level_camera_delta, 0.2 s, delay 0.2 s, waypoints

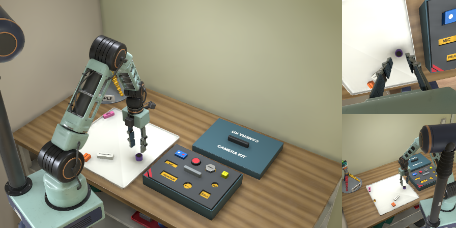R -148 1220 1432, -1 100 0, 81 0 -58, 47. Base. Camera 1307, 0 59 80, 100 1 0

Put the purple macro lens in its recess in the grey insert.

R500509500501501500500 B500500500
